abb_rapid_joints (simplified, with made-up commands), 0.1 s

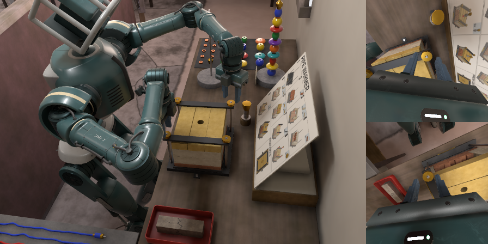R joints 96 34 -82 131 -79 95 107, 294 -88 182, 0 0 -100, 16 99 0, 40. L joints 101 28 -96 87 -80 90 -62, 501 107 180, 1 0 -100, 86 -52 0, 43. Torso joints 369. Base. Camera 572 -861 955, -20 71 -68, 98 19 -9
T_ROB_R: MoveAbsJ [95.7,34.1,-81.7,131.1,-78.8,95.4,107.0], v10, fine, tool0;
T_ROB_R: g_MoveTo 40.0;
T_ROB_L: MoveAbsJ [101.5,27.5,-95.6,87.1,-80.1,90.1,-61.9], v10, fine, tool0;
T_ROB_L: g_MoveTo 42.8;
Set_torso [369.2];
Set_base [0.0,0.0,0.0];

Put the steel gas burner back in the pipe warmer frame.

T_ROB_R: MoveAbsJ [97.4,38.5,-79.0,131.0,-75.1,97.8,103.2], v200, fine, tool0;
T_ROB_L: MoveAbsJ [101.9,28.4,-94.3,84.3,-80.0,92.3,-77.6], v150, fine, tool0;
T_ROB_L: g_MoveTo 48.8;
Set_base [-0.1,0.1,0.0];
